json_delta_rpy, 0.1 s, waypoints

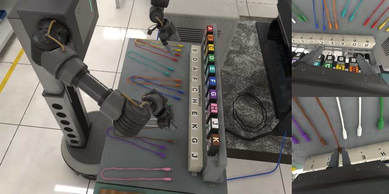R 546 -228 60, 50 -1 -87, 1 100 0, 11. L 526 177 226, 53 -14 -84, 25 97 0, 110. Base. Camera 473 -879 1178, -6 59 -81, 99 11 1

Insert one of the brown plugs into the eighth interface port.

{"right": {"position": {"x": 39.6, "y": 5.6, "z": -16.5}, "grip": 0.00}, "left": {"position": {"x": 1.7, "y": 0.3, "z": -0.6}, "rotation": {"roll": 0.2, "pitch": 0.1, "yaw": -0.4}}, "base": {"forward": 0.5, "left": 0.0, "turn_left": 0.0}}
